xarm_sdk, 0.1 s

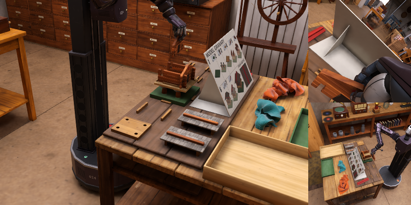R 468 -132 254, 0 0 -100, 98 -17 0, 6, tips 12 30 105, 20 47 106, 5 49 105, -8 35 48, -18 35 43. Base. Camera 834 -1676 778, -26 83 -49, 95 31 3
arm.set_servo_cartesian([467.8, -132.3, 254.5, 179.8, -0.2, 80.0])
arm.set_gripper_position(61)
arm.move_thumb(11.9, 29.6, 104.5)
arm.move_index(20.4, 47.4, 105.6)
arm.move_middle(5.2, 48.6, 105.1)
arm.move_ring(-8.4, 34.8, 47.8)
arm.move_little(-18.2, 34.8, 43.2)
base.move(0.0, 0.0, 0.0)

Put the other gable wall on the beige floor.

arm.set_servo_cartesian([461.1, -192.1, 253.1, 179.9, 0.1, 79.8])
arm.set_gripper_position(0)
arm.move_thumb(14.1, 40.1, 101.1)
arm.move_index(18.6, 42.2, 104.2)
arm.move_middle(5.0, 44.4, 103.5)
arm.move_ring(-8.5, 35.0, 47.6)
arm.move_little(-17.9, 34.8, 43.1)
base.move(0.0, -0.3, 0.0)
